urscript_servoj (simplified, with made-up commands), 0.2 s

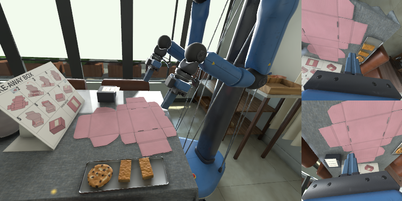R joints -25 -12 127 -10 -93 22, 412 -102 205, 40 0 -91, 0 100 0, 0. L joints -4 -16 130 -1 -90 3, 413 202 204, 40 0 -92, 0 100 0, 0. Torso joints 760. Base. Camera 626 643 489, -28 -83 -48, -96 29 7
right: servoj([-0.4354, -0.2079, 2.2133, -0.1695, -1.6203, 0.3906])
right: rq_move(255)
left: servoj([-0.0625, -0.2742, 2.2681, -0.0232, -1.5788, 0.0530])
left: rq_move(255)
set_torso([0.760])
set_base([0.000, 0.000, 0.0000])

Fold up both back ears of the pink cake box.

right: servoj([-0.4366, -0.2069, 2.2122, -0.1703, -1.6212, 0.3914])
left: servoj([-0.0606, -0.2736, 2.2674, -0.0219, -1.5789, 0.0516])
